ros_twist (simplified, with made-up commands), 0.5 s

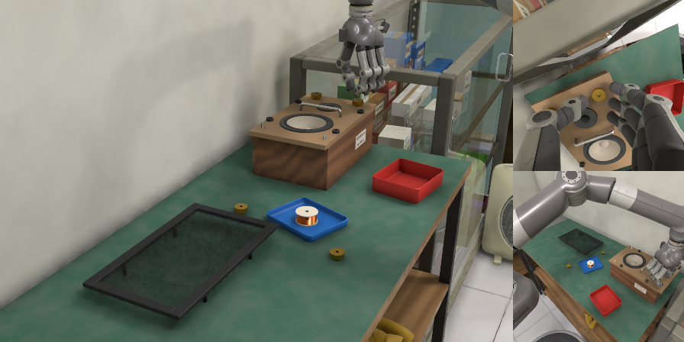R 525 -459 178, -3 3 -100, -74 67 4, 35, tips 0 -30 176, 30 27 178, 0 28 178, -30 27 178. Base. Camera 378 1218 683, 22 -88 -41, -97 -24 -1

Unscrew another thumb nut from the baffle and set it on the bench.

twist: {linear: {x: 0.001, y: 0.004, z: -0.056}, angular: {x: -0.01, y: -0.01, z: 0.36}}
gripper: {position: 0.034}
thumb: {thumb_x: 0.000, thumb_y: 0.000, thumb_z: 0.000}
index: {index_x: 0.000, index_y: 0.000, index_z: 0.000}
middle: {middle_x: 0.000, middle_y: 0.000, middle_z: 0.000}
ring: {ring_x: 0.000, ring_y: 0.000, ring_z: 0.000}
cmd_vel: {linear: {x: 0.000, y: 0.000}, angular: {z: 0.000}}
